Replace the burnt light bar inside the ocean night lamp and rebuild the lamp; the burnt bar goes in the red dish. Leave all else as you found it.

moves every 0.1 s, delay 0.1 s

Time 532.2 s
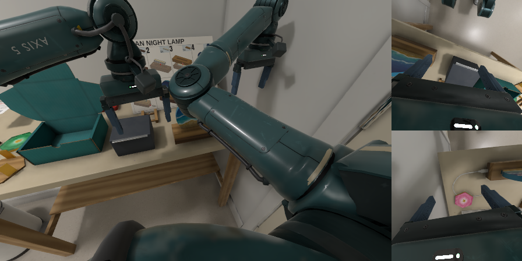C542 R549562364500600500409500458110e502538315 L470565319499600500409499458110e412525274 E475542

hold
R500499500 L500499500
R500495500e500495500 L500495500e500495500
R500490500e500489500 L500490500e500489500
R500485500e500485500 L500485500e500485500
R500481500e500482500 L500481500e500482500
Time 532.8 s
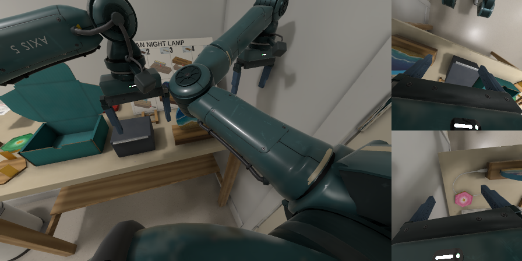C542 R549562364500600500409500458110e503538315 L470565319499600500409499458110e412525274 E475542

R500477500e501478500 L500477500e501479500
R500476500e501478500 L500476500e501479500
R500479500e500481500 L500479500e500480500
R500479500e500480500 L500480500e500479500
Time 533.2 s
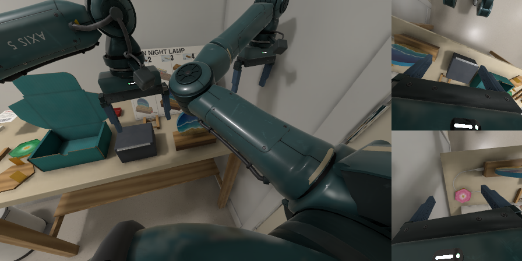C542 R549560364500600500409500458110e503537315 L470563319499600500409499458110e413524274 E475542

R500480500e500480500 L500480500e500480500
R500482500e500481500 L500481500e500481500
R500481500e500480500 L500481500e500481500
R500481500e500481500 L500481500e500481500
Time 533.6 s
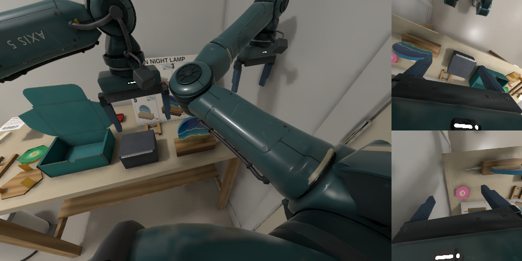C542 R549560364500600500409500458110e503537315 L470563319499600500409499458110e413524274 E475542

R500481500e500481500 L500482500e500481500
R500482500e500482500 L500482500e500481500
R500483500e500482500 L500482500e500482500
R500483500e500482500 L500482500e500483500
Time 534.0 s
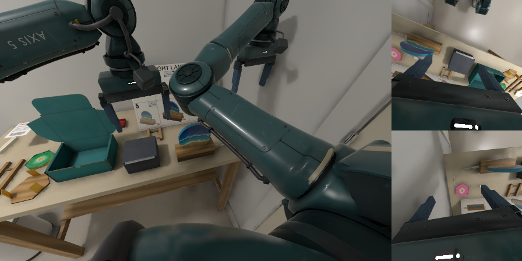C542 R549560364500600500409500458110e503537315 L470563319499600500409499458110e413524274 E475542

R500482500e500482500 L500482500e500482500
R500482500e500482500 L500483500e500482500
R500481500e500482500 L500482500e500482500
R500482500e500482500 L500482500e500482500
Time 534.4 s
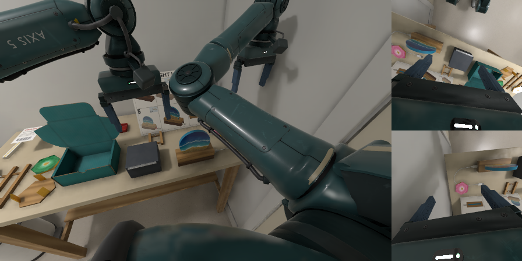C542 R549560364500600500409500458110e503537315 L470563319499600500409499458110e413524274 E475542

R500482500e500482500 L500482500e500482500
R500482500e500482500 L500482500e500482500
R500482500e500482500 L500482500e500482500
R500483500e500483500 L500482500e500482500
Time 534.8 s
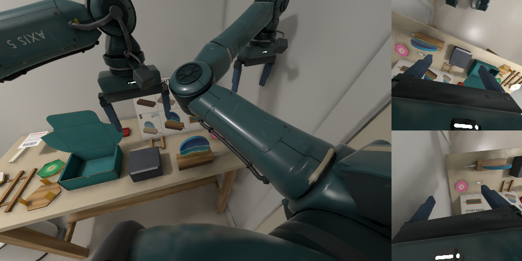C542 R549560364500600500409500458110e503537315 L470563319499600500409499458110e413524274 E475542

R500482500e500482500 L500482500e500482500
R500483500e500483500 L500483500e500483500
R500484500e500483500 L500484500e499484500
R500487500e499484500 L500487500e499484500
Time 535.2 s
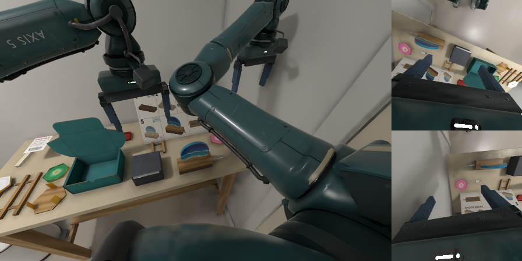C542 R549560364500600500409500458110e503537315 L470563319499600500409499458110e413524274 E475542

R500491500e499488499 L500491500e499487500
R500496500 L500496500e499495500
hold
hold
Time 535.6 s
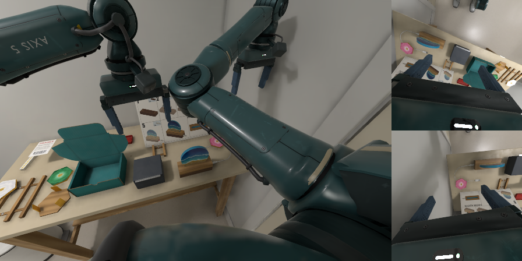C542 R549562364500600500409500458110e502538315 L470565319499600500409499458110e412525274 E475542

hold
hold
E505500
E527502
E558504
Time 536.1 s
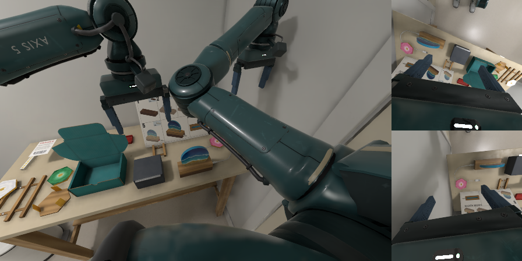C542 R550562364500600500409500459110e503538315 L470565319499600500409499459110e413525275 E476542

E587506
E602507
E596507
E571505
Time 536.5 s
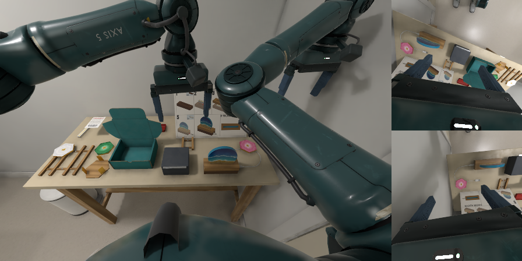C543 R590561343500600500401500489110e530537311 L500564325499600500401499489110e432525301 E494543

hold
hold
hold
hold
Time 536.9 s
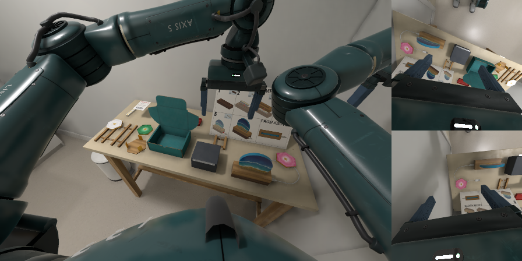C544 R614561319500600500401500513110e549537302 L523564323499600500401499513110e451524316 E507544

hold
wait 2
R505499511498498497500e499493499 L500500500499497500500
R510499524497495493500e502492499 L500500500499493500500e499494499
R513499536496493489500e506499501 L500501500498490500500e499489497
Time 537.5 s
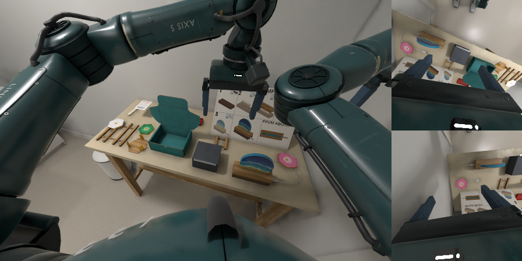C544 R616561320502600499401502513110e549536302 L524564323499600500401499512110e452524316 E508544

R514500543496491486500 L500500499497489500500
R512500546497490485500 L501500499497488500500
R509499546498490484500 L501501499497487500500
R506499544499490484500 L500501499497488499500
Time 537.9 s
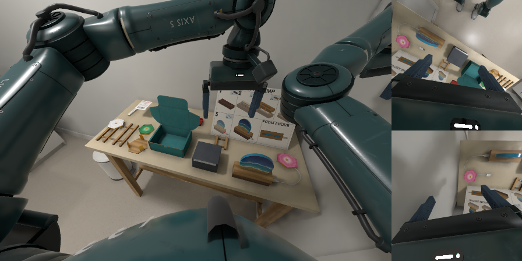C544 R622561338521597494402521499110e553536302 L524564323499600496400499495110e451522315 E508544

R504500543500490484500 L500500500498488499500
R502501541501491484500 L501500500498488500500
R500501539502490484500 L501500499497488500500
R499502537502490484500 L501500499497489499500
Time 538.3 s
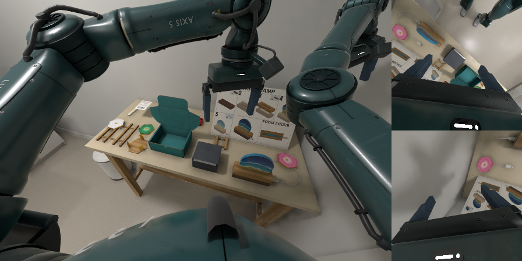C544 R624561357545589498412544485110e556538303 L525564322501600493403499476110e451522316 E508544

R498502536502490484500 L500500500498489498500
R497502534502490484500 L501500500498489499500
R496501532502490484500 L501500499498489499500
R496502530502490484500 L501500499498490499500
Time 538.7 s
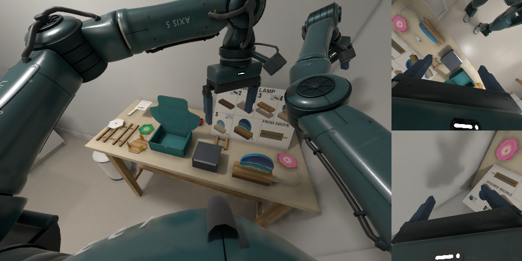C544 R623561372565576508428564474110e558541303 L525565322504599489409500459110e450523316 E508544

R496502527502490485500 L501500500498490499500
R495502526502490485500 L501500500498490499500
R495502525502490484500 L501501500498491499500
R495501523501490484500 L501501500498491498500e495497499
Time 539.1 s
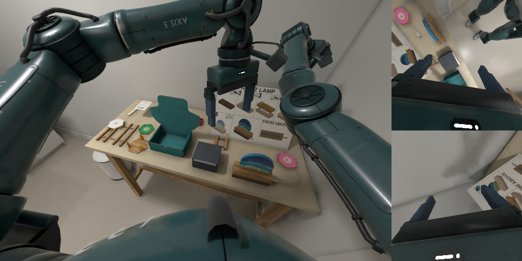C544 R621562385579558521450580467110e558546303 L525565322508599488416500445110e448523316 E508544

R494501522501490485500 L501500500499491498500
R493501520501490485500 L500499500499491499500
R493501519500490484500 L501500500499492499500
R492500518500490484500 L501501500499492499500
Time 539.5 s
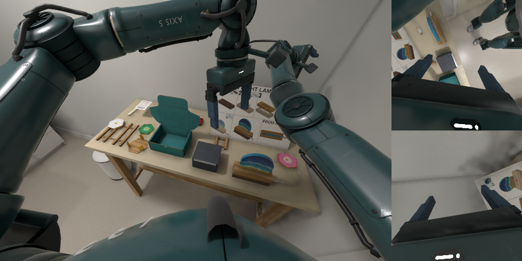C544 R618562394586541532472588463110e557551303 L526565322512598487424500435110e446522316 E508544

R492499517500490485500 L501501500498492499500
R490499516500490485500 L501500500498493498500
R490498515500490485500 L500500500499493498500
R488497514500490485500 L500500500499493499500
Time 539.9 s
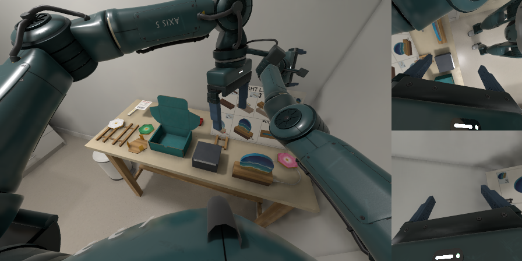C544 R614562402586517547504592460110e557557302 L526565322516598486433500425110e445522316 E508544

R487496512500490484500 L501500500499493499500e498506502
R486497512500490484500 L501500500499494499500
R485496512499490485500 L500500501500494499500
R484496510499490485500 L501500501500494499500
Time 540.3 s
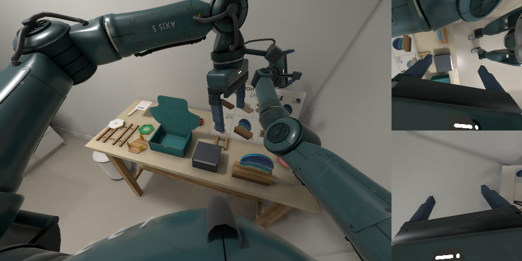C544 R608561408580497560531587463110e556564300 L526565322519597487442500419110e443524316 E508544

R482494509499490485500 L501500500499494499500
R480494509499490485500 L500500500499495499500
R479494508499490484500 L500501500500495499500
R477494507499490484500 L501501500500495499500
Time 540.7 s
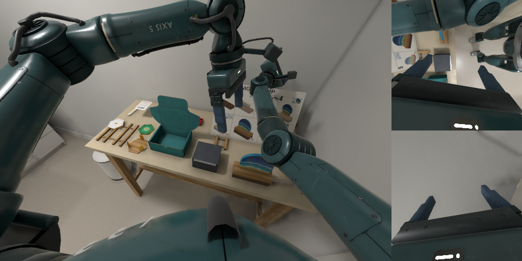C544 R600558412567481572556577468110e556571298 L527565322521597488449500414110e442524316 E508544

R476494505499490485500 L501500500499495499500
R474494504499489485500 L500500500499496499500
R473494503499489485500 L500500500500496499500
R471494502499489485500 L501500500500496499500
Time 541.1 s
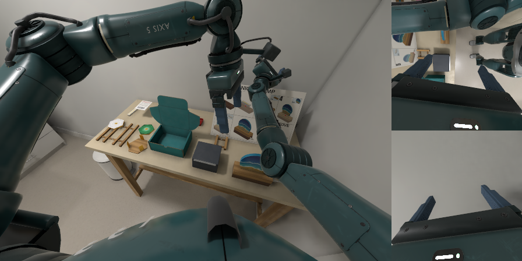C544 R589556415549468582577560478110e556578295 L527565322524597489456500410110e441524316 E508544

R470494500499489485500 L501500500500496499500
R469495498499489486500 L500500501500497500500
R468495496499489486500 L500500501499497500500
R467496494498489486500 L500500500499497499500
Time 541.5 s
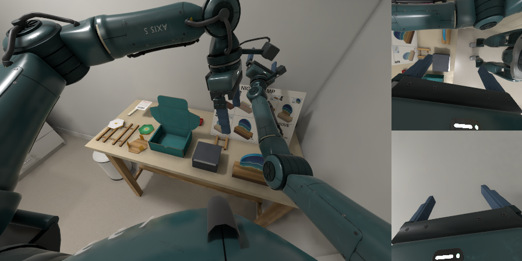C544 R578553415529462588590543489110e559584292 L527566322525596490461501408110e440524316 E508544

R467498493497488486500 L500500500500497499500
R469500491497488487500
R473501489497489488500 L501500500500498500500
R478502488496490490500
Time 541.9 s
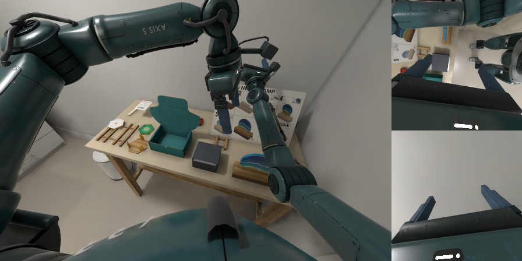C544 R563552412505462592597523504110e563590288 L527566322527596491465501406110e440524316 E508544

R484503489496492493500
R491502493497495496500
hold
hold
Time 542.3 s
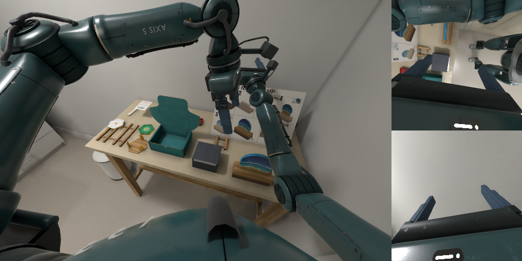C544 R554553407488467594598510517110e567594285 L527566322527596491466501406110e440524316 E508544

hold
hold
hold
B501501498
B502504493
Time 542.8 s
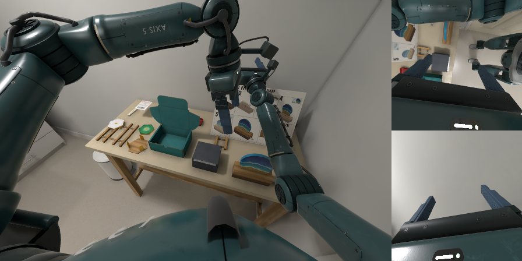C544 R554553407487468594598510517110e567594285 L527566322527596491466501406110e440524316 E508544

B504509485
B507514478
R499500501 B510519471
L499500501 B512523464
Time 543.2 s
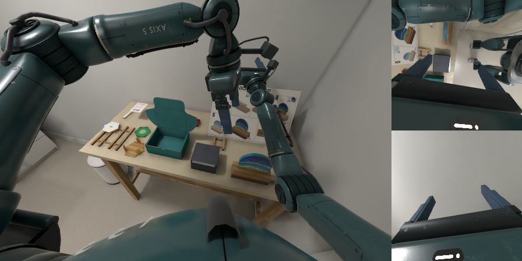C544 R554553407487468594598510517110e567594285 L527565322527596491466501406110e439524316 E508544

B514526458
B516528453
B517531449
B518533446
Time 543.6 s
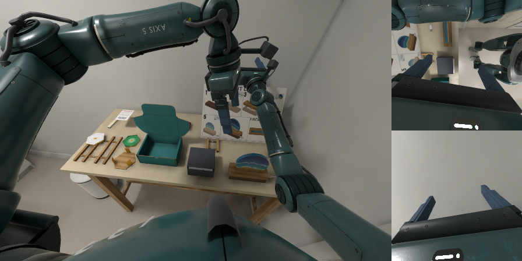C544 R554553407487468594598510517110e568594285 L527565322527596491466501406110e439524314 E508544

B519534443
B520535442
B520535441
B519535443
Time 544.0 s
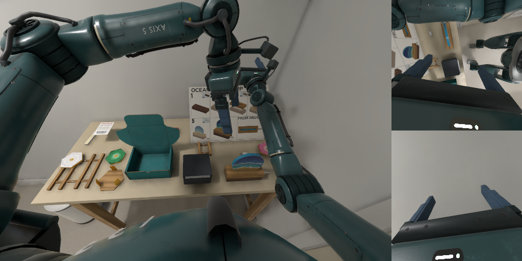C544 R554553407487468594598510517110e568594285 L527565322527596491466501406110e439524313 E508544

B518533445
B517532447
B516529451
B515527456
